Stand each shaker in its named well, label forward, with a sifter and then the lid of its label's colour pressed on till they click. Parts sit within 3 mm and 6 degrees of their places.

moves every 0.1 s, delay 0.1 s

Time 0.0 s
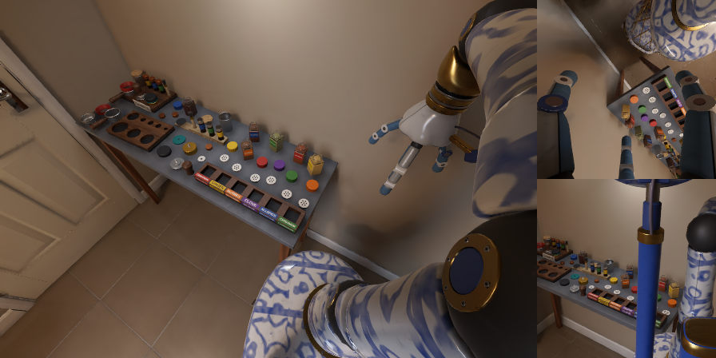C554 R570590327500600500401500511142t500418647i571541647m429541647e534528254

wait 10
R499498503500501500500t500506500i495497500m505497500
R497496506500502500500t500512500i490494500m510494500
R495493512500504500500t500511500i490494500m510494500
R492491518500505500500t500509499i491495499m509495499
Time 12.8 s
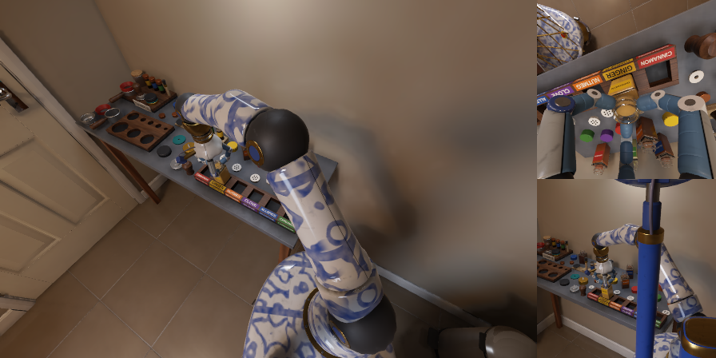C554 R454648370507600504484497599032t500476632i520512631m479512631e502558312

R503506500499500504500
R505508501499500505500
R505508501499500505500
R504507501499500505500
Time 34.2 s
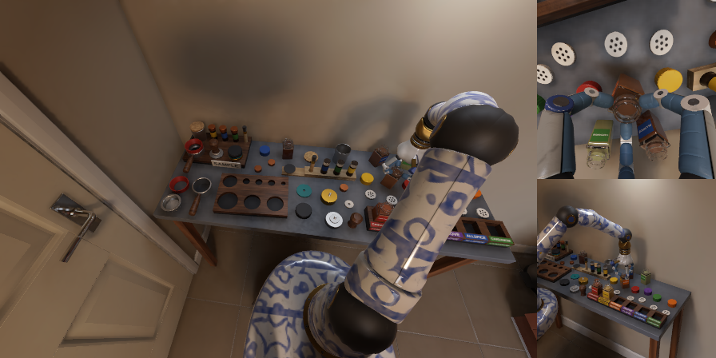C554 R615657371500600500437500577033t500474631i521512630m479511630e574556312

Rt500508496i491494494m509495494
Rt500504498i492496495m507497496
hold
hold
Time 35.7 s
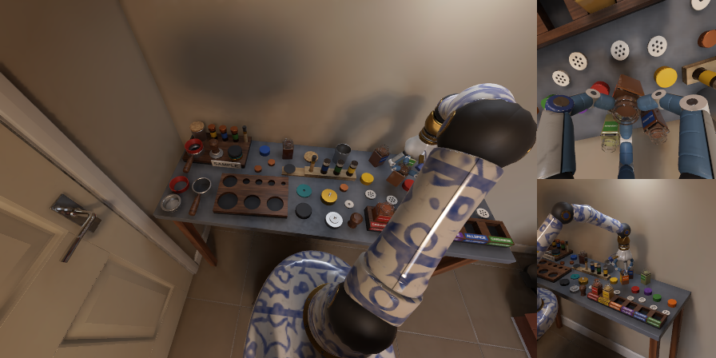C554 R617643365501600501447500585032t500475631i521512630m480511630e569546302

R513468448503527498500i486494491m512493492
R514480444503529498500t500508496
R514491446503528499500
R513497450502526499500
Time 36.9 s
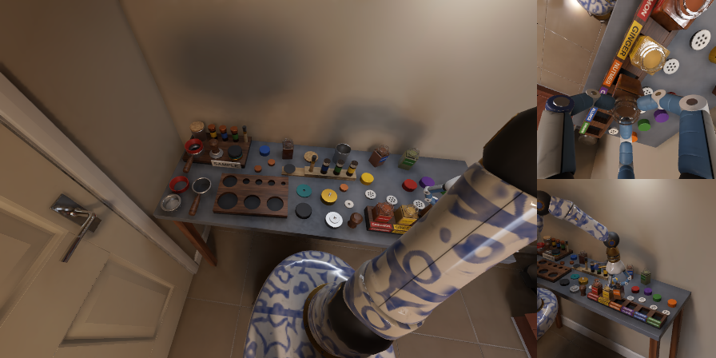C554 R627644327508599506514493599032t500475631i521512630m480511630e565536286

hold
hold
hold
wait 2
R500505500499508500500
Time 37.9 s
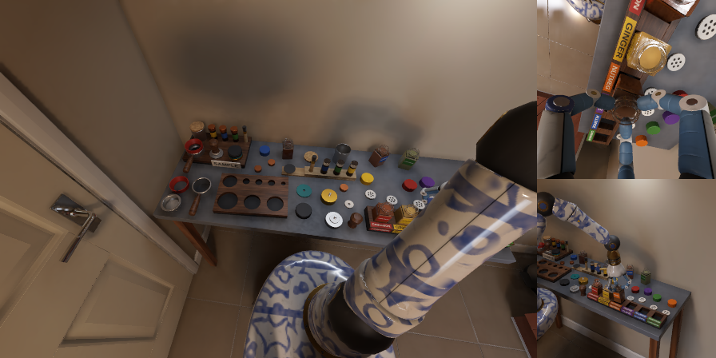C554 R627648327509600503527494596032t500475631i521512630m480511630e566537289

R497501498
R498502499500500501500
R500504500499500502500
R502506502497500504500
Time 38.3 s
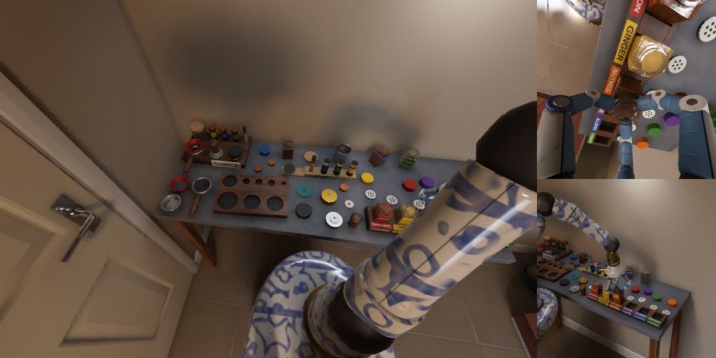C554 R626649327508600503527495596032t500475631i521512630m479511629e566538289

R503508503497500505500
R503509503497500504500
R503508502497500503500i485495491m513494492
R502506501
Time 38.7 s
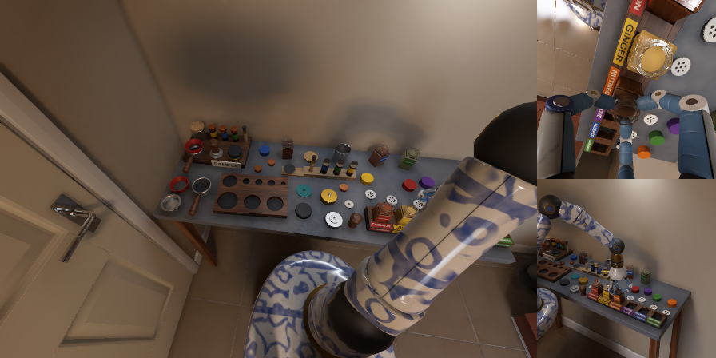C554 R628653327502600498527501596032t500475631i521512630m480511629e571541294

R502504501500500501500
hold
R500500500
hold
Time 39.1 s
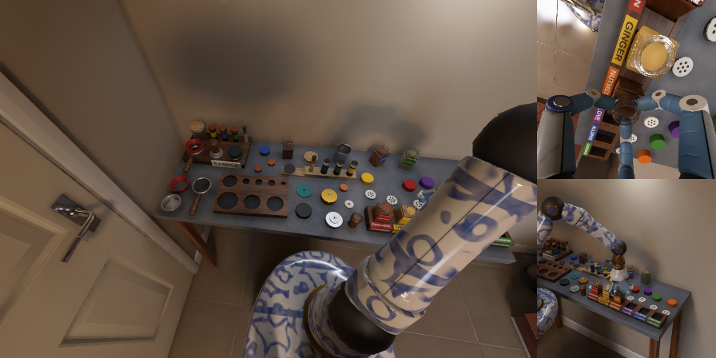C554 R628654328501600498527502596032t500475631i521512630m480511630e572542294

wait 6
Rt500504498i492497496m507497496
Rt500501500i499500500m501500500
Rt500499500i501500500m499500500
R500499500t500498500i501501500m499501500
Rt500497500i502501500m499501500
Rt500497500i502501500m498501500
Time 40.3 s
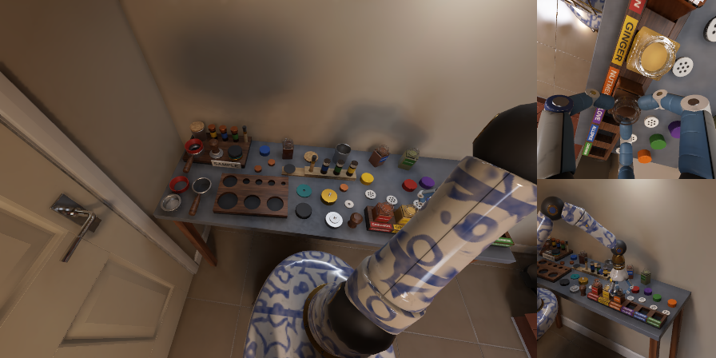C554 R628654328501600498527502596036t500473631i522513631m478512630e571542294

Rt500497500i503502500m497502500
Ri502501500
R500497500t500498501i502501501m498501501
R500492500t500498501i502501501m498501501
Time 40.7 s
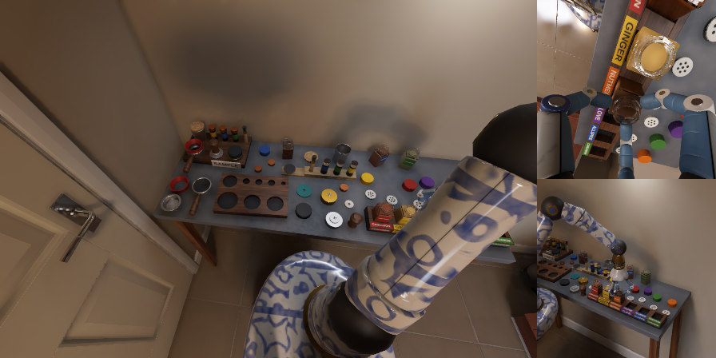C554 R628653328501600498527502596043t500470631i525515631m475514630e571542294

R496486502500501500500t500499502m499501502
R489480507500503500500t500502500i498498499m502499500
R479479515500506500500t500500501i501500501m499501501
R468486523500508500500t500501500i498499500m502499500
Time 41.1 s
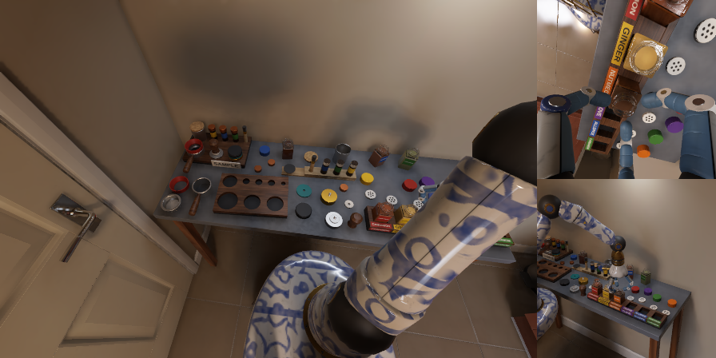C554 R625647330501600498530502595043t500470632i525515631m475514632e566539292

R459494530500510500500i501501501m499501501
R453498534500512501500
R450500535500513501500
R449500536501513501500
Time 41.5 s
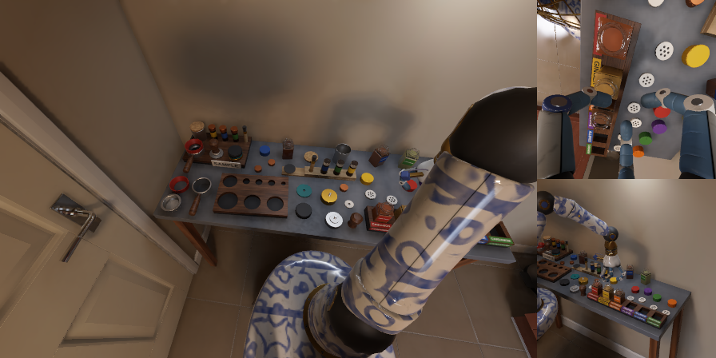C554 R607644343501600498545502589044t500470633i526515632m474515632e557538295

R450500536501513500500
R450500537501513500500
R449500537500513501500
R450500536501514501500
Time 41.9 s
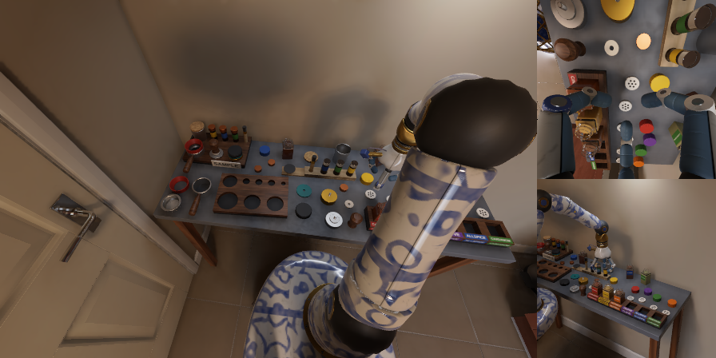C554 R585644359501600498561501579044t500470633i526515632m474515632e549539300

R451500535501514501500
R450499535501513501500
R450499536501513500500
R449500536501513500500
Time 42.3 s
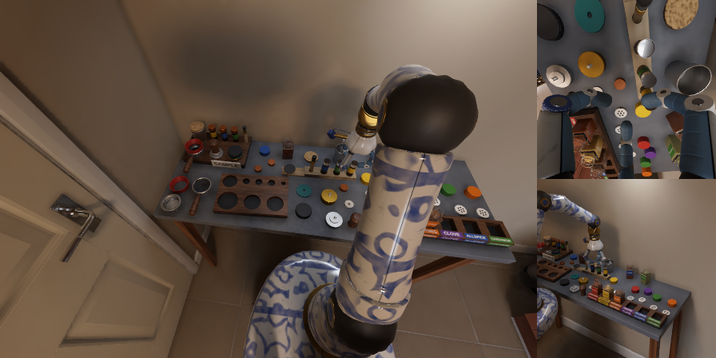C554 R563644374500600499576501565044t500470633i526515632m474515632e541543307

R450500536501513501500
R451500536501513501500
R450500535501513500500
R450500535501513500500
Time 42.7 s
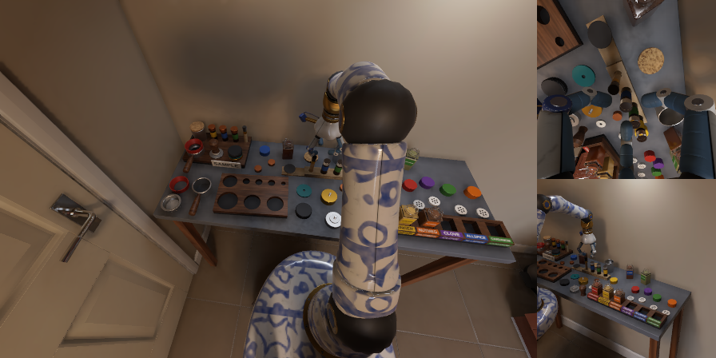C554 R541644390500600499587500549044t500470633i526515632m474515632e531551317

R454502533501512501500
R459504530501511501500
R467505524501508501500
R478505516501505500500
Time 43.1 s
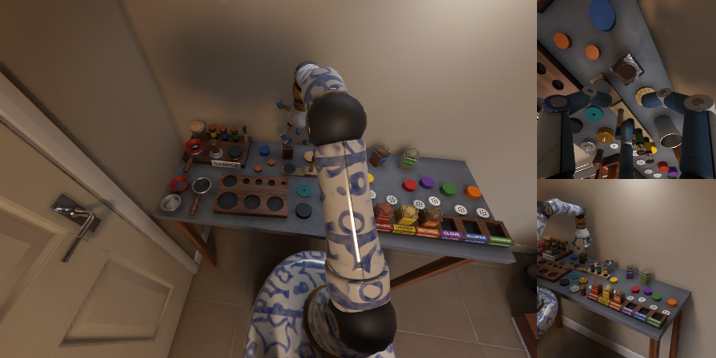C554 R521646405500600499595500532044t500470633i526515632m474515632e524563326

R489503509501503500500
R496501504
R499501503500500501500i503500501
R500501502
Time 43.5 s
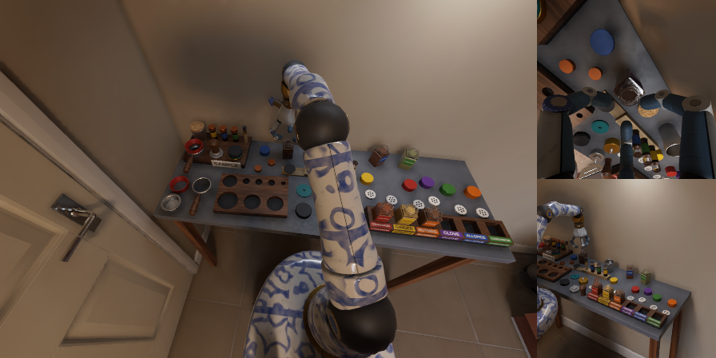C554 R517647407500600501596500528042t500470633i523515632m474515632e522565327

Ri505499501
hold
Ri505499501
Ri506500501
hold
R501500502499497500500i506500500
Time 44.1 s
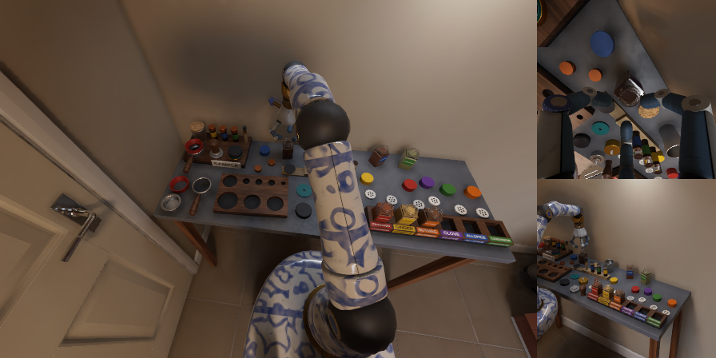C554 R517647407500600501596500528043t500470633i524515633m474515632e522565327

R501500502499494499500
R502501502500489499500
R503502503502482499500i507501500
R504505503502480499500i507501500
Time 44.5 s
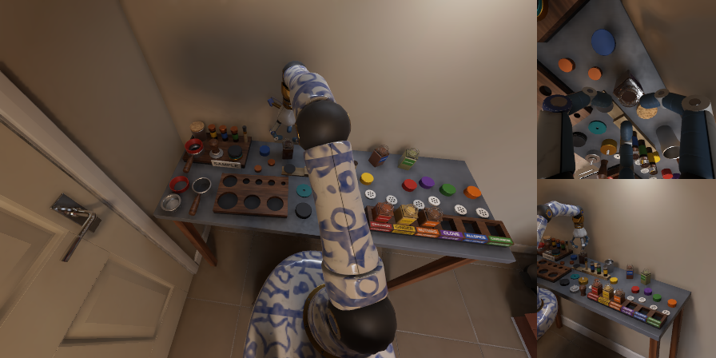C554 R518647407500600503593499538043t500470633i524514633m474515632e523563326

R503510503501484499500i507501500
R501515503500489499500
R501519502i506502500
R502519502
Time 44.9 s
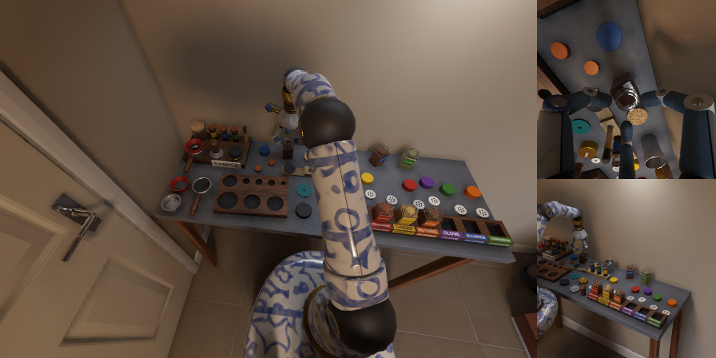C554 R518653408500600507583496555045t500470633i528513632m474515632e523563327

R502514502i503503501
R502509503t500506500i496501501m504498500
Ri489498500
Rt500505500i492499500m504498500
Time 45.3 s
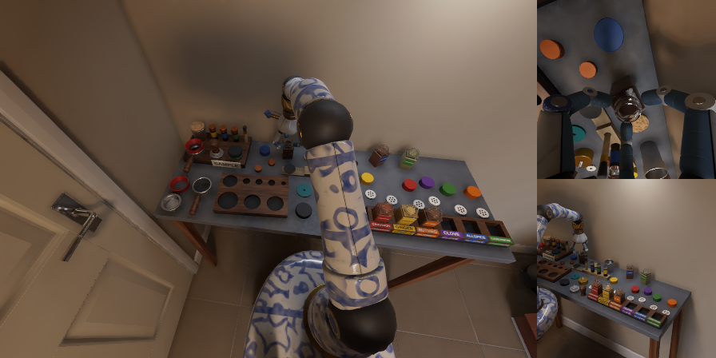C554 R518656408500600507583496556040t500473633i526513633m475514633e523565327

R502501500498500500500t500504500i495499500m499500500
Rt500501498i497499498m503498498
Rt500506496i490495494m511494494
Rt500509494i485491490m517491490
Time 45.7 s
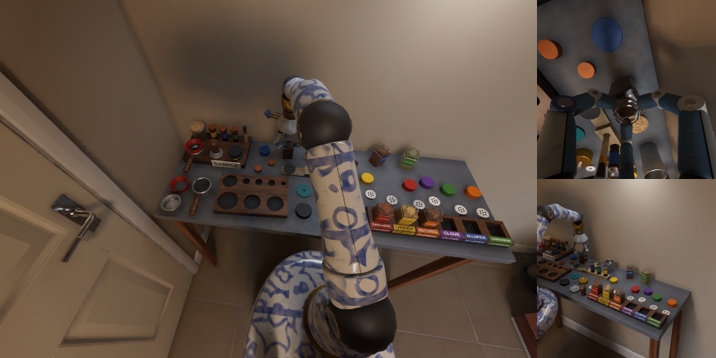C554 R519657408500600506583496556033t500476632i521511632m477513632e523565328

Rt500508496i487493492m514492492
hold
hold
R501492499
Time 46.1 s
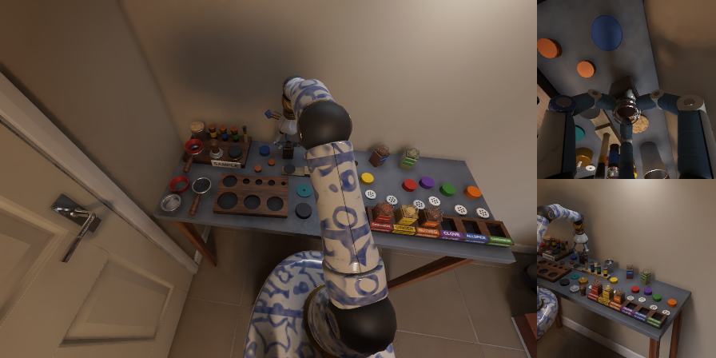C554 R519657408500600505583497556032t500476632i520511632m478513632e523565328

R503482498500498500500
R511467493500492500500
R521456486500486499500
R535448477500478499500t500510494i486492491m515492491
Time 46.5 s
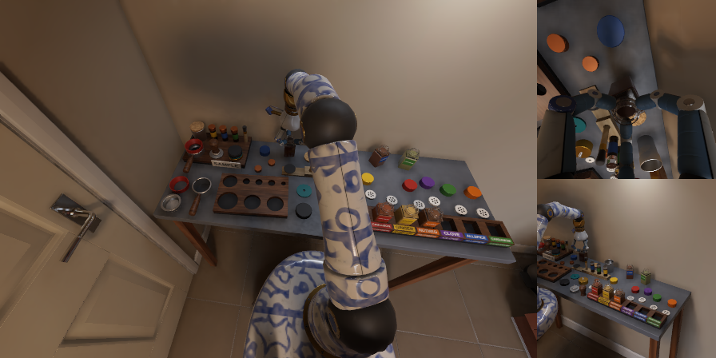C554 R522647405500600505578497562032t500476632i520511632m478512632e527558323

R545447470499470499500t500511493i484491489m517491489e524464468
R552455466499466499500t500513492i483490488m519490488
R554466465499464499500
R556479464499463498500
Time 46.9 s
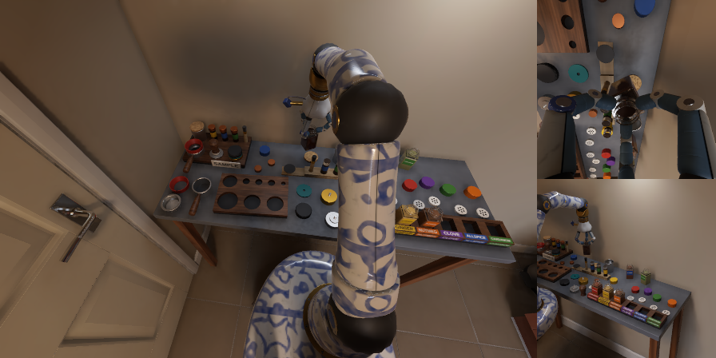C554 R541627393499600505544496590032t500476632i520511632m478513632e538544309

R556491464500463498500
R555498464500463499500
R555499464499463499500
R555500464499463498500
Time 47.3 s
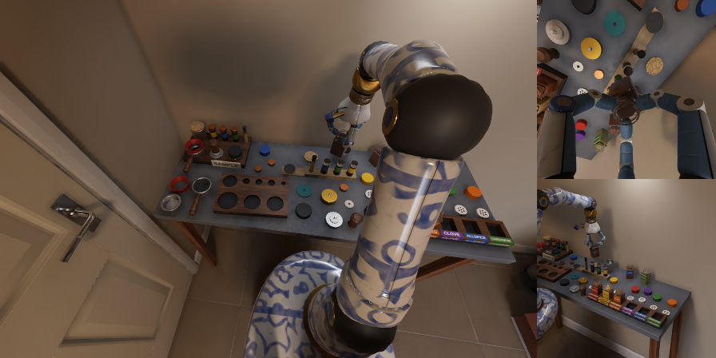C554 R565623378497600505490495599032t500476632i520511632m478513632e548537297

R554500465500464498500
R555500464500464499500
R554499465500464499500
R554499465501463499500
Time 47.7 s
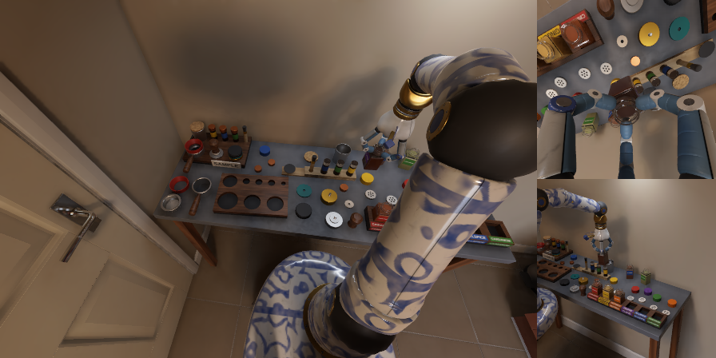C554 R591623360496600504435495576032t500476632i520511632m478513632e555535290

R553499465501463499500
R554500464501463499500
R554500465501463499500
R554499465501464499500
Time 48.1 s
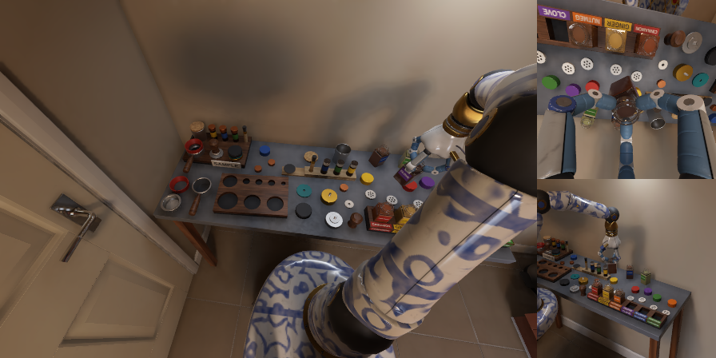C554 R612623347494600503407493537032t500476632i520511632m478513632e564536286

R554499464501464499500
R552500466502464499500
R550503468502466499500
R542512473501472499500
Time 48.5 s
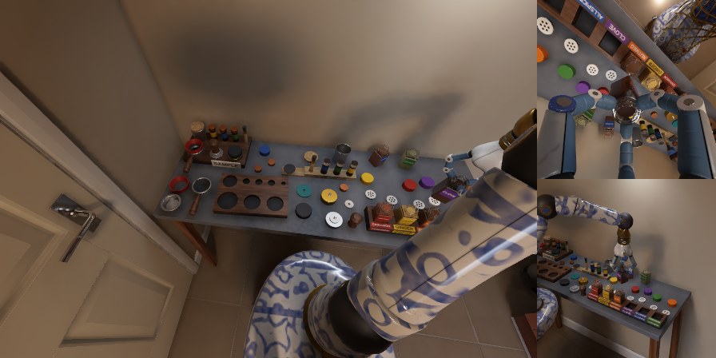C554 R635623332493600503402493484032t500476632i520511632m478513632e576540284

R531524479501478499500e527513492
R518536488501487499500e524512490
R508542495e521511493
R502535499500499499500e515509496
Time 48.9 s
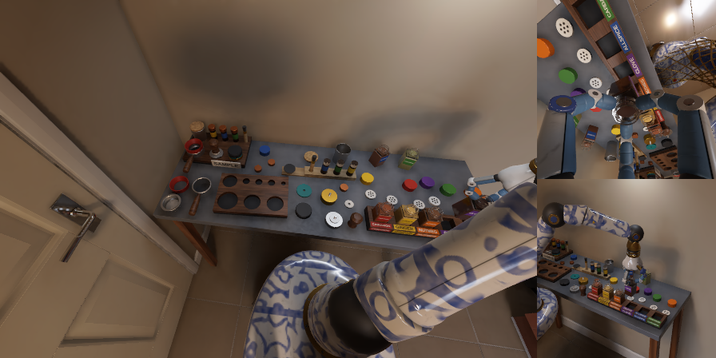C554 R646635324492600502410494458032t500476632i520511632m478513632e587546281

R500523500e510506495
R499511500e506503495
Re504501496
hold
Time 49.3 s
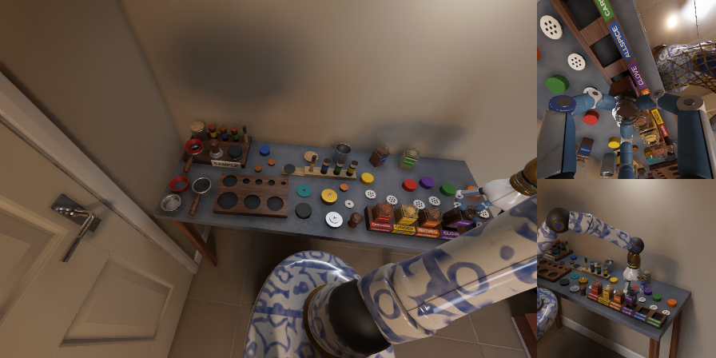C554 R646645324493600502410494457032t500476632i520511632m478513632e591548279

R500499500
hold
hold
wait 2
R501504500499499500500e506504497
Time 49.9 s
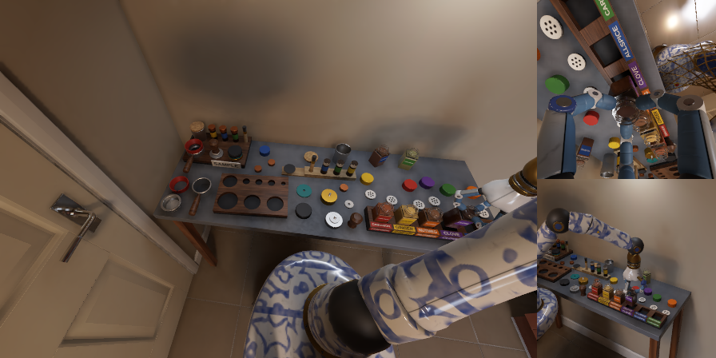C554 R646645324493600502410494458032t500476632i520511632m478513632e591548279

R502508500499498500500e509506496
R503508499e507505497
R501505499i484489489m518489488e504503497
R501502498e503502497
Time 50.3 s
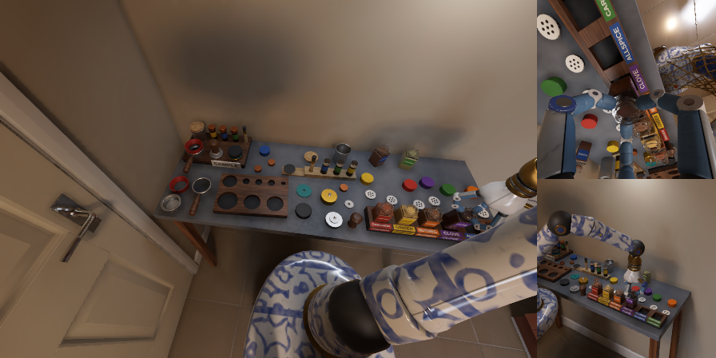C554 R647648324493600501410494456032t500476632i520510632m478513632e594550277

R502501497
R501502499499499499500
R499504501498499498500
R498506502497500497500
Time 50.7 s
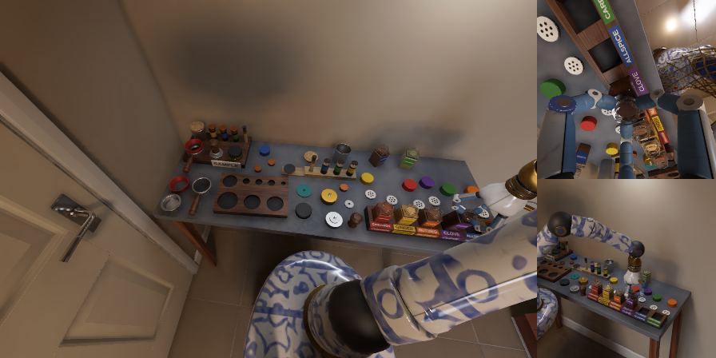C554 R648649324494600500411495455032t500476632i520510632m478512632e594550278

R498507503496500497500
R498507504496500497500
R497508504496500497500
R498506502
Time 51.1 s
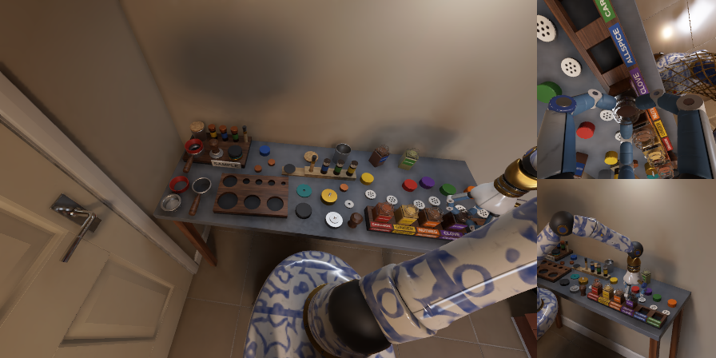C554 R647652325498600494411496456032t500476632i520510632m478512632e593551281

R499504501
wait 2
Rt500510494i487492492m514491492
Rt500504498i495497498m505497498
R500499500t500499500i501500500m500500501
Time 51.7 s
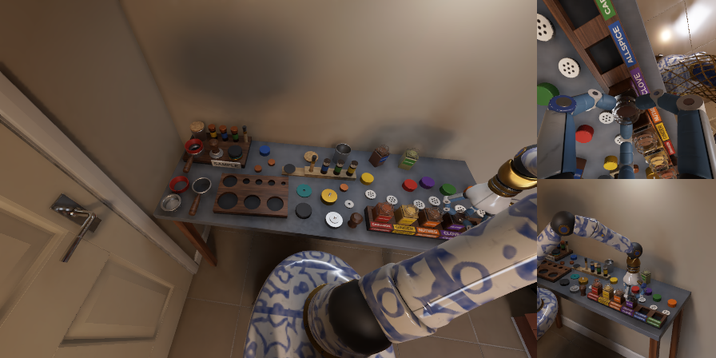C554 R646653325499600493410496456032t500476632i520510632m478512632e593551282

Ri501501500m499501500
Rt500498500i501501500m499501500
Rt500498499i502501499m498501499
Rt500494500i506503500m495503501
Ri506504500m495503502
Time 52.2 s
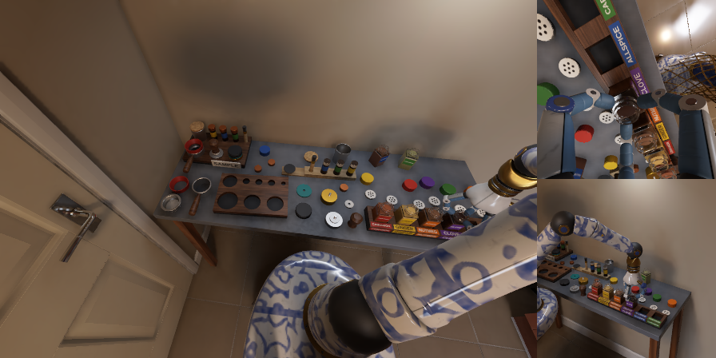C554 R646653325499600493410496456040t500472632i524512632m474514632e593551282

R500497500m498502501
R499492500i501502500m499501499
R499484500m500500499
R500473499
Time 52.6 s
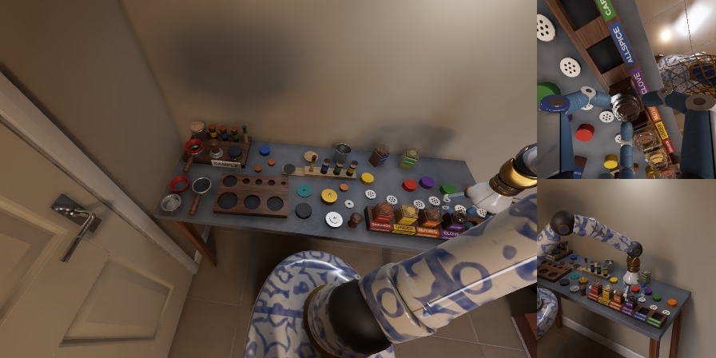C554 R646651325499600493411496456048t500468632i528515632m472516633e592550281

R500470499501500500500
R500473500503500499500
R500482500505500499500
R499492500504500500500
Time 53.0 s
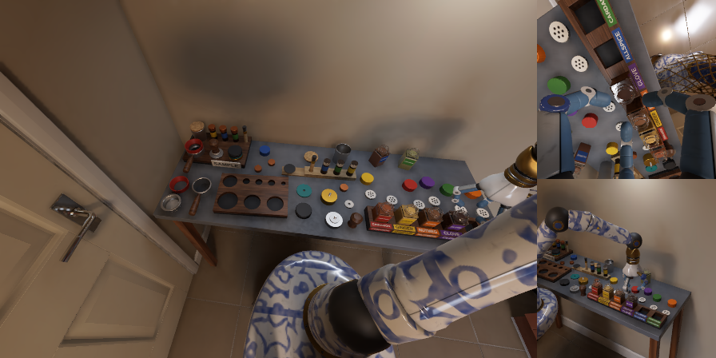C554 R646639325500600498411499455048t500468632i528516632m472516633e588545278

R500498499503501500500
hold
hold
hold
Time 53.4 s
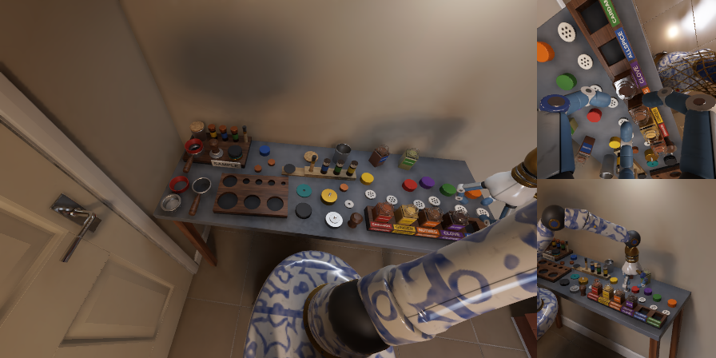C554 R646638325500600500410500456048t500468632i528516632m472516633e587545277

B500498500
B500492500
B500483499
R501500500 B500473498
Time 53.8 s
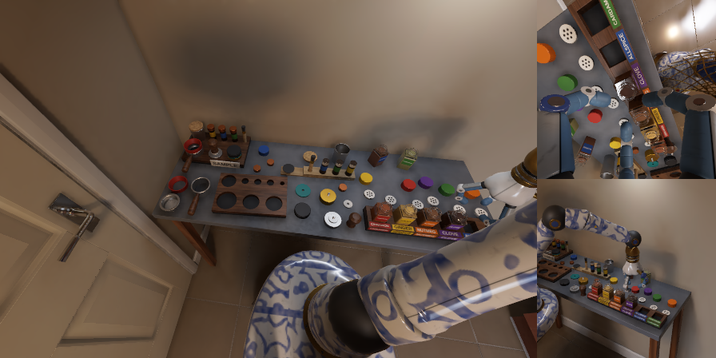C554 R647638325500600500410500456048t500468632i528516632m472516633e588545277

B501465498
B501459498
B501455498
B501451498
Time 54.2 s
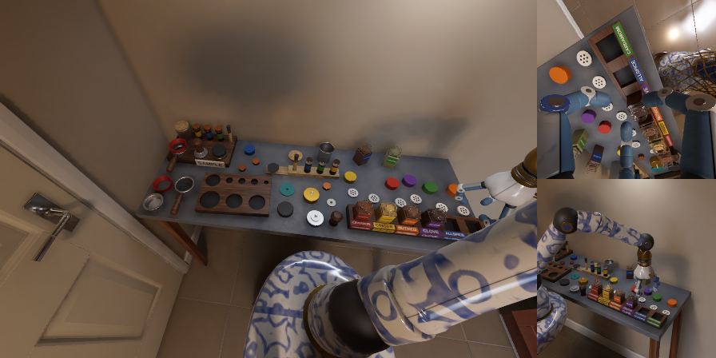C554 R646638325500600500410500456048t500468632i528516632m472516633e588545277

B501449497
B500450497
B500452497
B500458498
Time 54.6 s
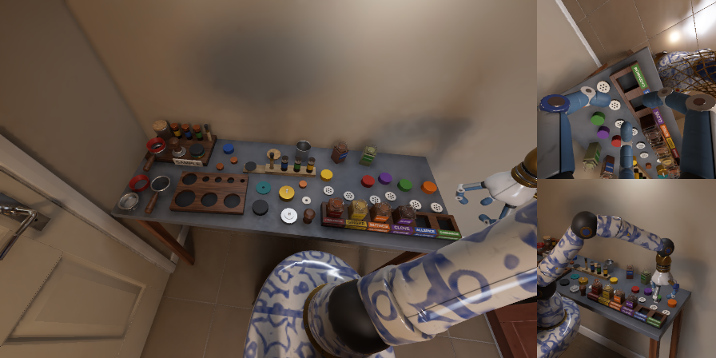C554 R646638325500600500410500456048t500468632i528516632m472516633e587545277

B501464498
B501472499
B500480499
B500490500
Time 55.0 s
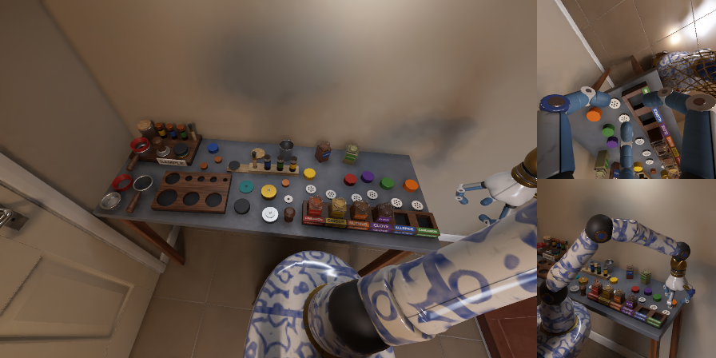C554 R646638325500600500410500456048t500468632i528516632m472516633e586545277

hold
hold
hold
hold
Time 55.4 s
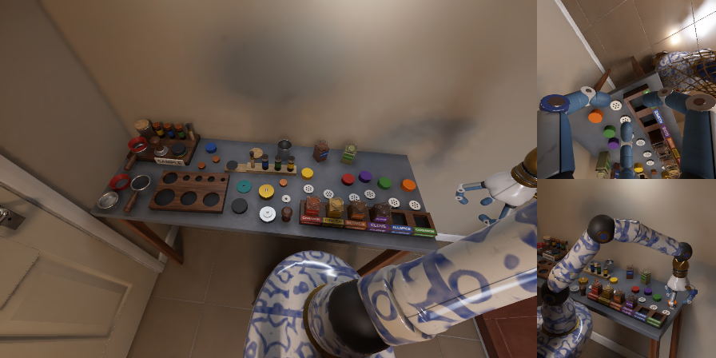C554 R646638325500600500410500456048t500468632i528516632m472516633e587545277

hold
R499500501500501500500
R496500504500504500500
R491500510500509500500
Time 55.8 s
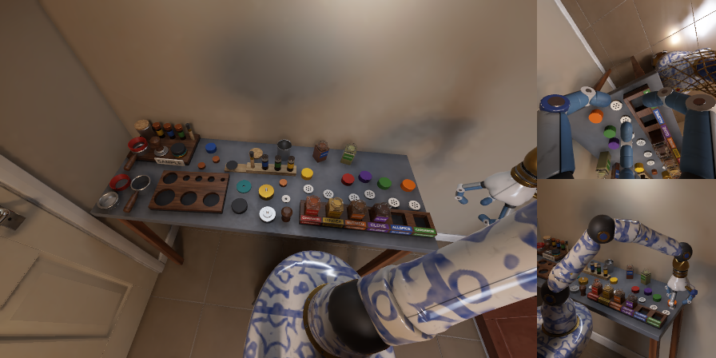C554 R646638326500600500409500459048t500468632i528516632m472516633e587545277

R483499520500517500500
R475499530500525500500
R468499538500532500500
R464500542500537500500
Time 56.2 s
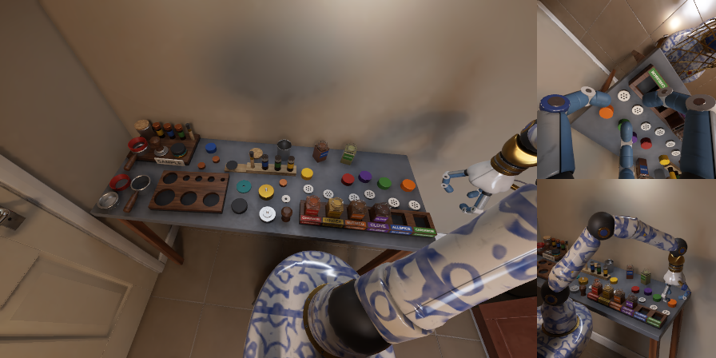C554 R636638338500600500400500493048t500468632i528516632m472516633e582544284

R462500544501539500500
R461500545501540501500
R461500545501540501500
R463500544500539501500
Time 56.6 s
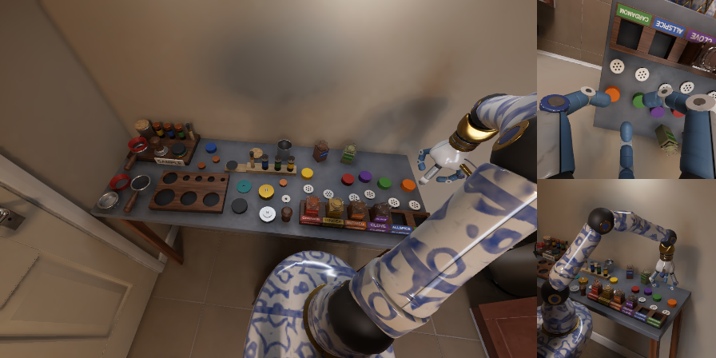C554 R619638357500600500413500549048t500468632i528516632m472516633e575544295

R462499544500539501500
R462500544500539500500
R462500544501539500500
R462500544501539501500
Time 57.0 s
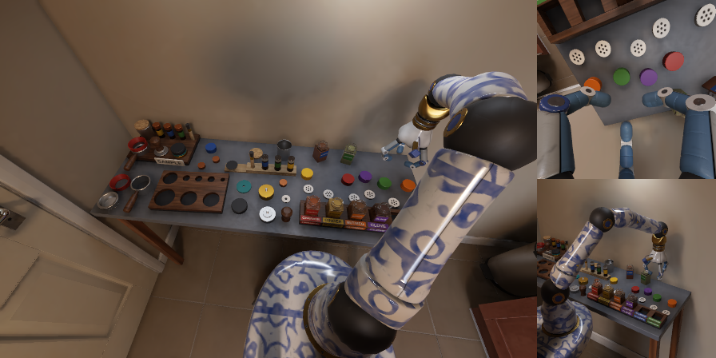C554 R603638376500600499454501589048t500468632i528516632m472516633e568548307

R462501544501540501500
R463504543500539500500
R466512539500535500500
R471519533501529500500
